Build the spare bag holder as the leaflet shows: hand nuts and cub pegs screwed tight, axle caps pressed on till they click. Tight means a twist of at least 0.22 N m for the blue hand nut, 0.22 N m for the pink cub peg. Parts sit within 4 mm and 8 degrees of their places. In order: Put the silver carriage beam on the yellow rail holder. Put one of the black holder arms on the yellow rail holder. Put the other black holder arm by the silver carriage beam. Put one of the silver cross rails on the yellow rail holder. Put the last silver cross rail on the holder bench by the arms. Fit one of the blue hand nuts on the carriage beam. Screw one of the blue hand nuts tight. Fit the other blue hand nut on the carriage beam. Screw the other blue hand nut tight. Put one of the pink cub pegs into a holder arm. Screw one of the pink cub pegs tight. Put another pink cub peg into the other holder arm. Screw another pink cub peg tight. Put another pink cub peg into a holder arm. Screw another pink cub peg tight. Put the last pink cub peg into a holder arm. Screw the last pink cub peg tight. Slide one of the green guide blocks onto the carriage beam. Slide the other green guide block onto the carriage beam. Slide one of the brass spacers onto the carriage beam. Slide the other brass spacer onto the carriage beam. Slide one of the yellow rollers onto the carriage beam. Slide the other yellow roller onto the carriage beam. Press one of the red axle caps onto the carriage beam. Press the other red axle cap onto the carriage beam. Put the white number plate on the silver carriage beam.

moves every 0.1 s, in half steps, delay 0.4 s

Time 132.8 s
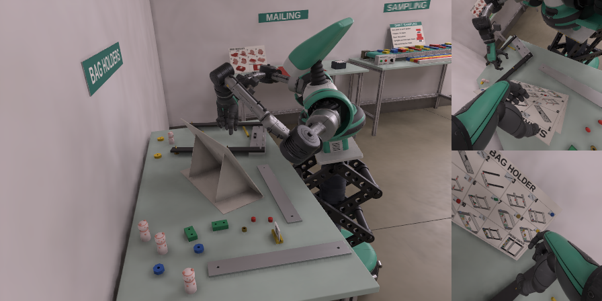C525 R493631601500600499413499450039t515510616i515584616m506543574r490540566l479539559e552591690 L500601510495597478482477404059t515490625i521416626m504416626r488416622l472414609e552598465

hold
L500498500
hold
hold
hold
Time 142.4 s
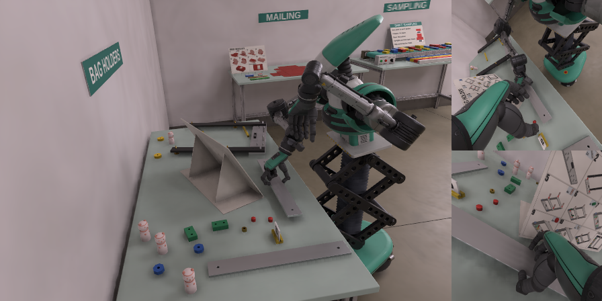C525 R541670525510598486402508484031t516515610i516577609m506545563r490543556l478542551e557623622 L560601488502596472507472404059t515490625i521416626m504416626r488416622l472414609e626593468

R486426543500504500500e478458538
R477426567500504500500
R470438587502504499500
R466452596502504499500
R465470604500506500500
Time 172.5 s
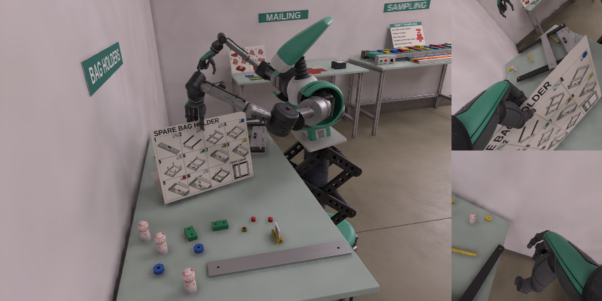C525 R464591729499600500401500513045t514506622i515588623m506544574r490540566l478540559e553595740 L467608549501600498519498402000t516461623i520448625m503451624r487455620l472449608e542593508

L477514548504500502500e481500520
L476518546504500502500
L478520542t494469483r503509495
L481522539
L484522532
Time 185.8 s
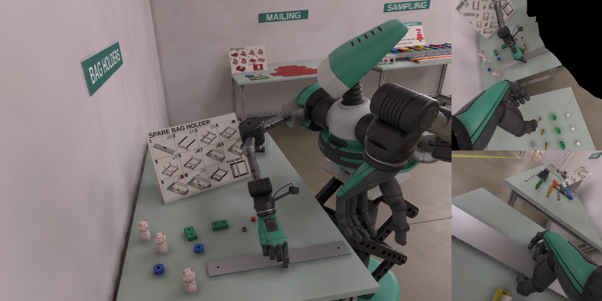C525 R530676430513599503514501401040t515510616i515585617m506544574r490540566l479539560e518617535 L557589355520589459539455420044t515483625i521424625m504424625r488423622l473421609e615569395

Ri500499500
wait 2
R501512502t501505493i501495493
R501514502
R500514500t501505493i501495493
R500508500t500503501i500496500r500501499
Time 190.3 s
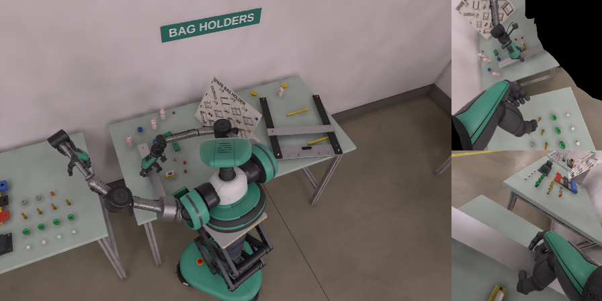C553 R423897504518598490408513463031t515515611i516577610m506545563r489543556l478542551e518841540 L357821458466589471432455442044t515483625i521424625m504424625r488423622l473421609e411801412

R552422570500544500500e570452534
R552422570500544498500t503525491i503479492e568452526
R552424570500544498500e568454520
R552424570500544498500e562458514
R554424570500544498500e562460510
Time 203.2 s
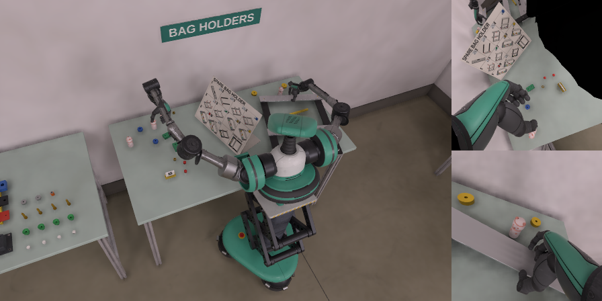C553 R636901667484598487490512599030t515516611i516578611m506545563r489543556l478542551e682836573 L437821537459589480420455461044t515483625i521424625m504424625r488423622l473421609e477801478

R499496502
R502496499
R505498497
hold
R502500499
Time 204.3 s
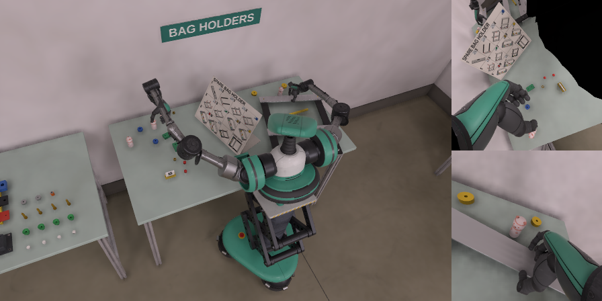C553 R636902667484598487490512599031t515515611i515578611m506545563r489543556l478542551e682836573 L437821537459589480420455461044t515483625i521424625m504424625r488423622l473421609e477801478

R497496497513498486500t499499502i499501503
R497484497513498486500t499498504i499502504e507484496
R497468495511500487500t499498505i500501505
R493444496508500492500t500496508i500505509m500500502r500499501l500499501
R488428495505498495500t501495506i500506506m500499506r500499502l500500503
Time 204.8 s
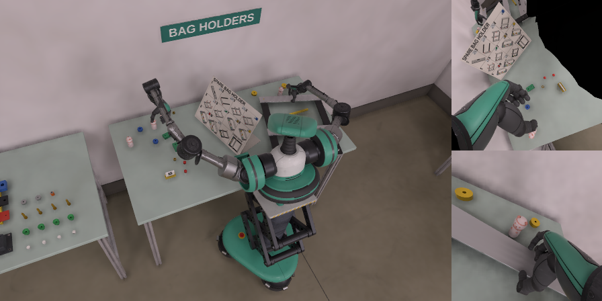C553 R636901667492599493491506599032t515515611i515579612m506545563r489543556l478542551e683836572 L437821537459589480420455461044t515483625i521424625m504424625r488423622l473421609e477801478

R477412492501496498500i500505503m500500506r500498506l500499504
R468414488500496500500m500500506r500499504l501498506
R475444490500496500500t500498500i500502500m500500505r501498504
R490478494t500498501m500499504r501499503l500500502
R499498498t499497501r500499503l500500502
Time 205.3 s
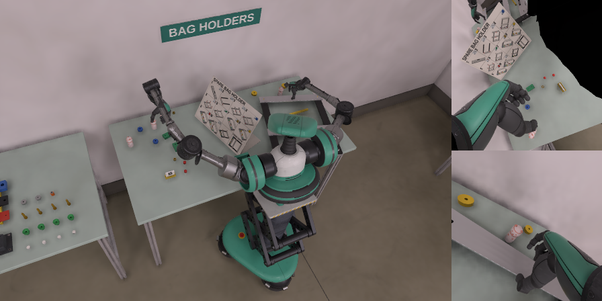C553 R634887666500600501489499599041t515509620i515586622m506544568r490541559l478542554e686830571 L437821537459589480420455461044t515483625i521424625m504424625r488423622l473421609e477801478

Rm500500501
Rt500499500m500500501r500501502l501499502
Rt499500500
R500500500t499500500
Rr500500501
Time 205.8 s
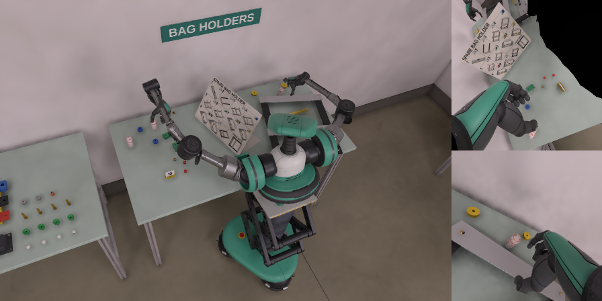C553 R631880664500600501487499599045t515506622i515588622m506543573r490539564l478540559e686828571 L437821537459589480420455461044t515483625i521424625m504424625r488423622l473421609e477801478

Rt501500500
R500500500
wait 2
Rt499499500i501501501m500500501
Rt501495501i502506502m499501511
Rt501489502i505511502m498514534
Rt502487502i506514501m499537546
Rt501489501i506508501m501557536
Rt500493499i504504500m502542517
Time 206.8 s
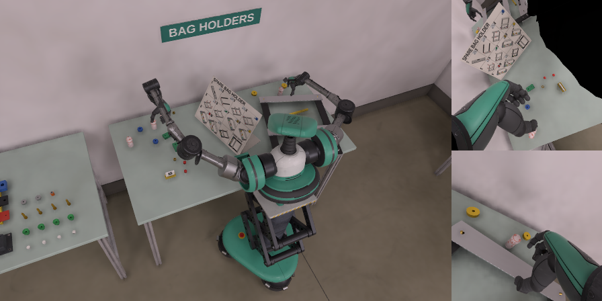C553 R631880664500600501488499599046t514505622i515589623m506543575r490540566l479539560e685828571 L437821537459589480420455461044t515483625i521424625m504424625r488423622l473421609e477801478

Ri502502500m502526502
Rm500511499
Rm500507499
hold
hold
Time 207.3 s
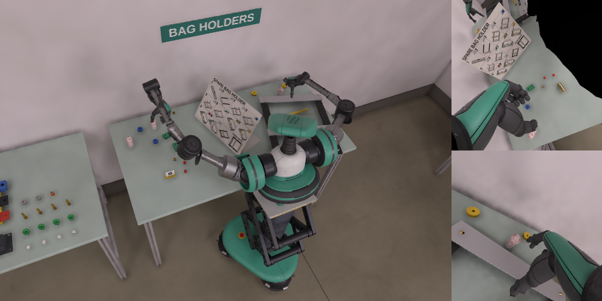C553 R631880664500600501487499599096t516489623i523604625m506598627r490540566l479539560e685828571 L437821537459589480420455461044t515483625i521424625m504424625r488423622l473421609e477801478

R480464493500498500500t499511502i500495501m500495500e493480504
R459430486500494500500t499517502i500489501m500489500
R445408481500492500500t500516501i501490500m500489500
R447412479498492501500t500511500m500489500
R445412479500492500500t500510500i500494499m500489500
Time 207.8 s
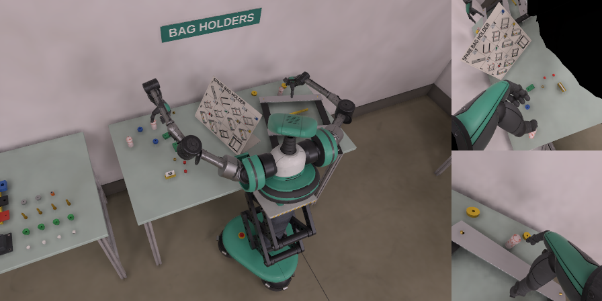C553 R631880664500600501488499599096t516488623i523604625m506606626r490540566l479539560e685828571 L437821537459589480420455461044t515483625i521424625m504424625r488423622l473421609e477801478

R445414479500492500500t500507500i500490500m500488500
R445414479500492500500t500506500i500489500m500489500
R445412479500492500500t500505500i500500499m500499500r500500499l500500499e468464511
R444414477500492500500t501519497i499496499m500494498r500500498l500500498e463458508
R447416479500492500500t500499500i500499500m500499500r499500500l500500499
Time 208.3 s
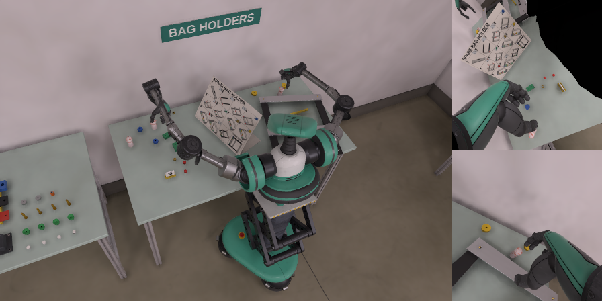C553 R617858659500600501481499598063t515510625i524589626m506588626r490540566l479539560e681822573 L437821537459589480420455461044t515483625i521424625m504424625r488423622l473421609e477801478

R459436484498494501500t501507499i500491500m500492499r500500499l500500499
R470452489498494501500t500491501i500499501m500500501r500500501l500500501
R486476495
Ri500502500
hold
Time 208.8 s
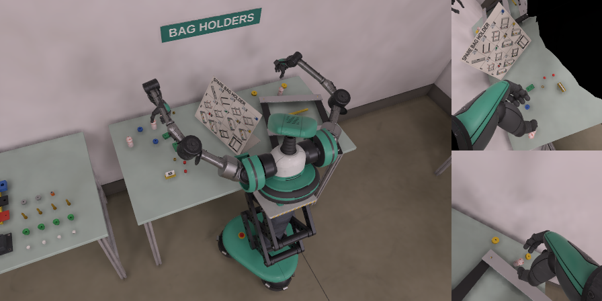C553 R603835653500600501474499597044t515520624i524579625m506578625r490540565l478539559e671811575 L437821537459589480420455461044t515483625i521424625m504424625r488423622l473421609e477801478

hold
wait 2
B500502502
B501509509
B501520519
B501531529
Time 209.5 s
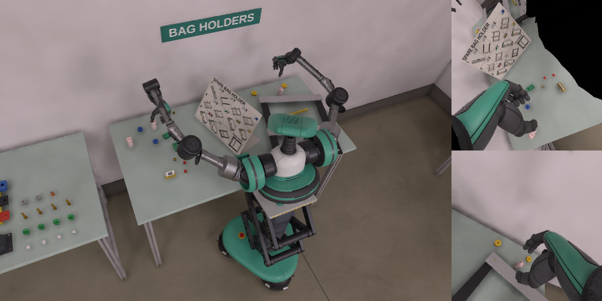C553 R601832653500600500472500596049t515515625i523579625m506579626r490540566l478539560e669810576 L437821537459589480420455461044t515483625i521424625m504424625r488423622l473421609e477801478

B501541538
B502549546
B502556553
B501561558
B501565561
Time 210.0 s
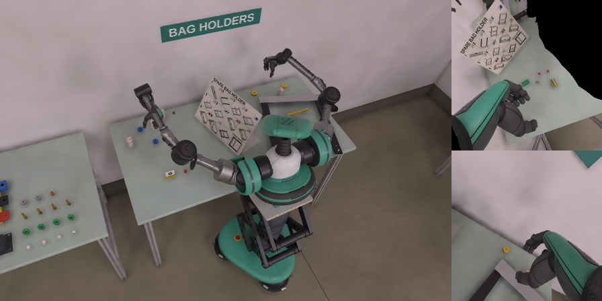C553 R577833649499600500465500594049t515515625i523579625m506579626r490540566l478539560e651810576 L422820520461589477423454455044t515483625i521424625m504424625r488423622l473421609e467801465

B501566562
B501566562
B501563560
B502559556
B502553551
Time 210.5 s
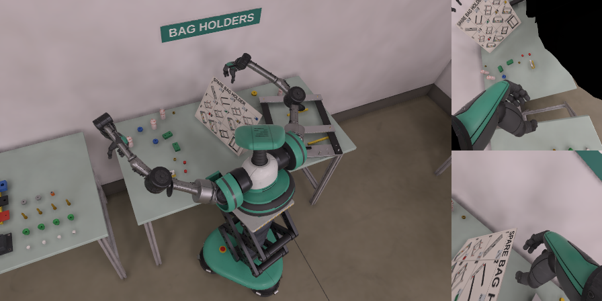C553 R513832627500600500447500585049t515515625i523579625m506579626r490540566l478539560e600810572 L388821470466589470434455441044t515483625i521424625m504424625r488423622l473421609e443801425

B501545543
B501536534
B501526525
B501515515
hold
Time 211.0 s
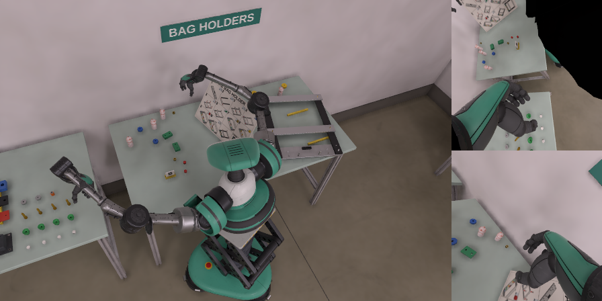C553 R463832599500600500433500574049t515515625i523579625m506579626r490540566l478539560e562810561 L367821422472589465445455430044t515483625i521424625m504424625r488423622l473421609e430801391

hold
hold
hold
hold
hold
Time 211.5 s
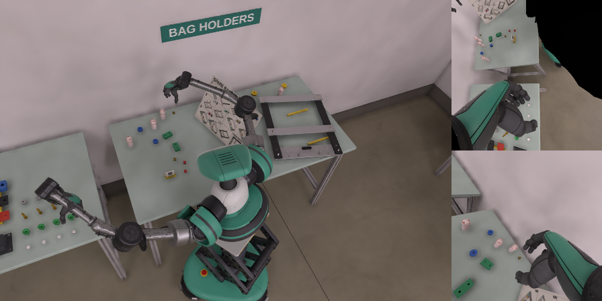C553 R447832587500600500428500570049t515515625i523579625m506579626r490540566l478539560e545810554 L362821405475589463449455426044t515483625i521424625m504424625r488423622l473421609e427801374

hold
hold
hold
hold
R489516493500498500500
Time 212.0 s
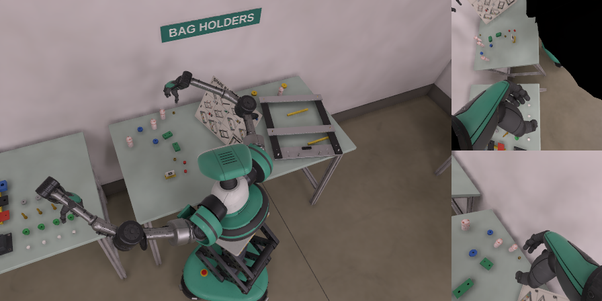C553 R447832587500600500428500570049t515515625i523579625m506579626r490540566l478539560e545810554 L362821405474589463449455426044t515483625i521424625m504424625r488423622l473421609e427801374

R479536486500494500500
R466562479500490500500
R457574474500488500500
R452584469500488500500
R452584469500488500500e477526500
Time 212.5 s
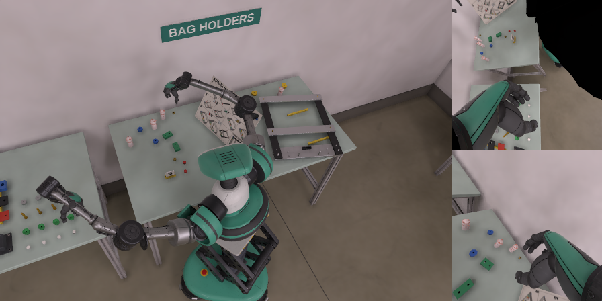C553 R446835586500600500428500569049t515515625i523579625m506579626r490540566l478539560e545811554 L363821405474589463449455427044t515483625i521424625m504424625r488423622l473421609e427801375

R452584469502488501500e471524499
R454582469501488502500e469524498
R454584469499488502500
R456584472500488500500
R456586472500488500500
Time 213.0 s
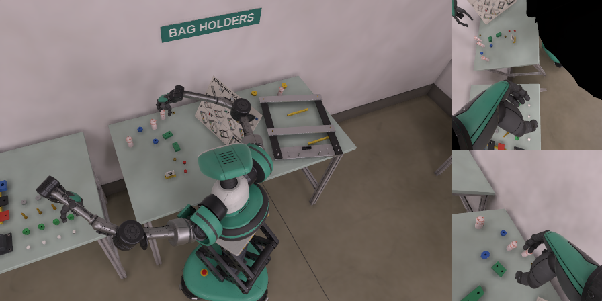C553 R434856579500600500420500560049t515515625i523579625m506579626r490540566l478539560e538818555 L362821405474589463449455427044t515483625i521424625m504424625r488423622l473421609e427801374

R458586472499490502500
R464584478499492502500e470532490
R474576483500494500500e476526489
R486560490502496501500
R497544497
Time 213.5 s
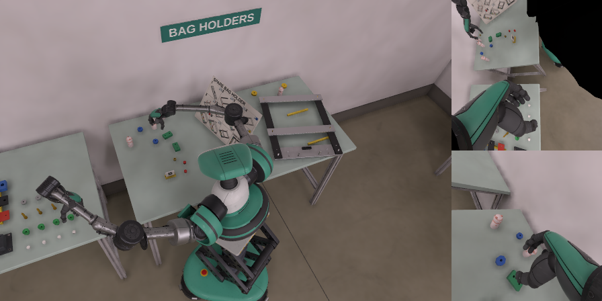C553 R424876572500600500415500552049t515515625i523579625m506579626r490540566l478539560e531825553 L362821405474589463449455427044t515483625i521424625m504424625r488423622l473421609e427801374

R502528501
R502518501
R500508500
hold
hold
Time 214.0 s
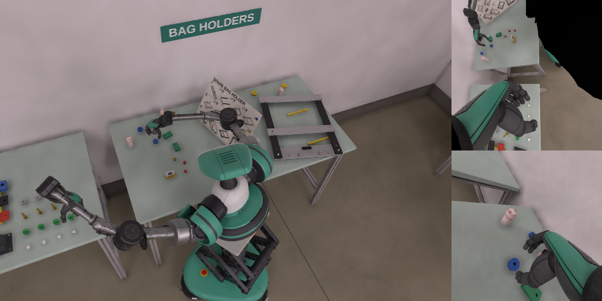C553 R419892569500600500413500549049t515515625i523579625m506579626r490540566l478539560e525832551 L362821405474589463449455427044t515483625i521424625m504424625r488423622l473421609e427801375

hold
R500500500498492499500
R500500500498486501500
R500502500498480501500
R501500498500480500500
R502500499500480500500
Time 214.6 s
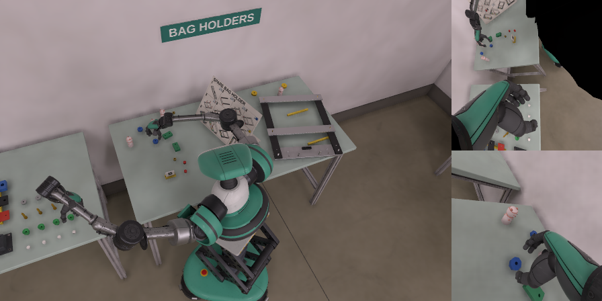C553 R419894569500600500413499549049t515515625i523579625m506579626r490540566l478539560e525833551 L362821405474589463449455427044t515483625i521424625m504424625r488423622l473421609e427801375

R501500498500482500500
R500500500500486500500
R498498499500490500500
R500500500
R501500498500498500500
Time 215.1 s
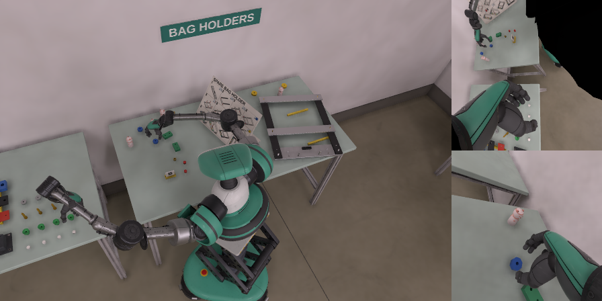C553 R419894568499600499406500535049t515515625i523579625m506579626r490540566l478539560e526835552 L363821405474589463449455427044t515483625i521424625m504424625r488423622l473421609e427801375

hold
hold
hold
R502514501500492500500
R504530501500486500500
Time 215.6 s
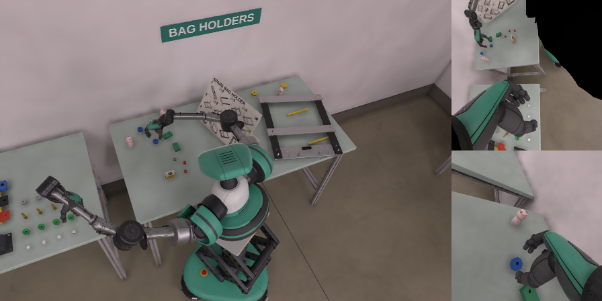C553 R419894568500600499404500527049t515515625i523579625m506579626r490540566l478539560e526836552 L363821405474589463449455427044t515483625i521424625m504424625r488423622l473421609e427801375

R502542501500488500500
R499538502e499512496
R500530500
R500518500
R501512498
hold
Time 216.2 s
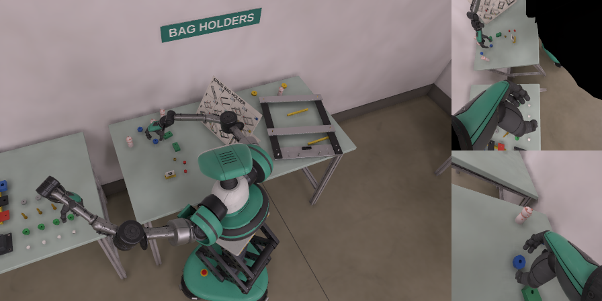C553 R419899568500600499402500521049t515515625i523579625m506579626r490540566l478539560e526839551 L363821405474589463449455427044t515483625i521424625m504424625r488423622l473421609e427801375

R500502500
hold
hold
hold
Rt500507500i500494500m500494500
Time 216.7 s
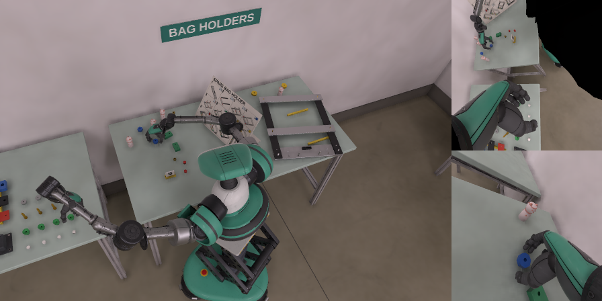C553 R419904569500600499402500521049t515515625i523579625m506579626r490540566l478539560e525840551 L363821405474589463449455427044t515483625i521424625m504424625r488423622l473421609e427801375

Rt500512500i500489500m500488500
Rt500513500i500488500m500487500
Rt500502500i500498500m500498500
Rt500511497i500495499m500495498r500500499l501500499
Rt502526491i499488496m500488494r500500497l501500497
Rt504537484i498481494m499481492
Rr500500497l501500497
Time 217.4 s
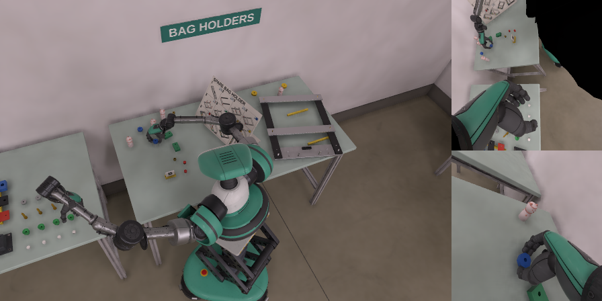C553 R419905569500600499402500521029t515525625i524569626m506569626r490540566l478539560e525840551 L363821405474589463449455427044t515483625i521424625m504424625r488423622l473421609e427801375

Rt504535485i497480494m499480492r500500497l501500498
Rm500481492r500500497l500500498
Rt503532486i497481494r500500497l500500498
Rt503530488i497483495m501484494r500500497l500500498
Rt503527490i497485496m501486495l500501498
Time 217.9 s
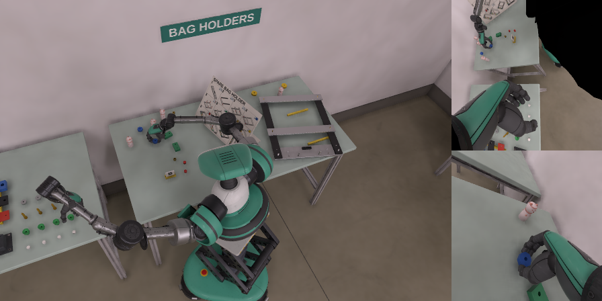C553 R419905569500600499402500521024t516529623i525568625m505568625r490540562l479539556e525840551 L363821405474589463449455427044t515483625i521424625m504424625r488423622l473421609e427801375

R502496501t502524492i497487496m500487495r500501498l500501498
R502490501t502522492i497487496m500487495
R502480501t502521493i498488496m500488495l500501499
R500472500t502520494m500489496r499501499
R503458497500494500500t502522493l500501499
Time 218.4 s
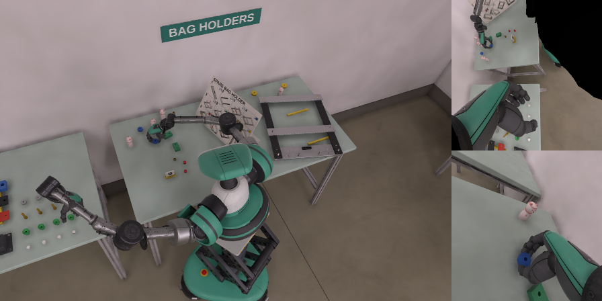C553 R419905569500600499402500521024t516528624i525568626m506568625r491540558l479540553e525840551 L363821405474589463449455427044t515483625i521424625m504424625r488423622l473421609e427801375

R508444494500486500500t502525491i498487496m500488495r499502499
R518426488500472500500t502526491m500487495
R526412480500458500500t503528490i497486496m500486495
R531404475500448500500t503529489i497485495m500486494e528472510
R535406470500442500500e517472507
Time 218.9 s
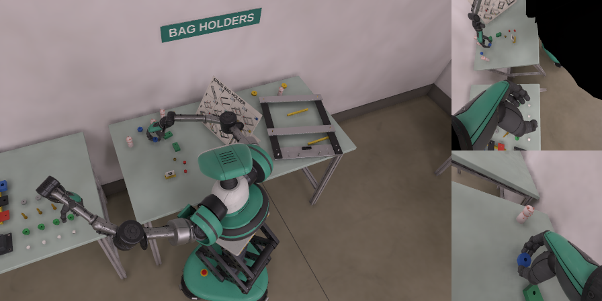C553 R419899568499600499402500519025t515527624i524567625m506567625r490541557l478541551e526838551 L362821405474589463449455427044t515483625i521424625m504424625r488423622l473421609e427801375

R537404469498436499500
R539406469498434499500
R539406469498434499500
R537408469499434498500t502528490i498486496m499486495
R538406467501434496500
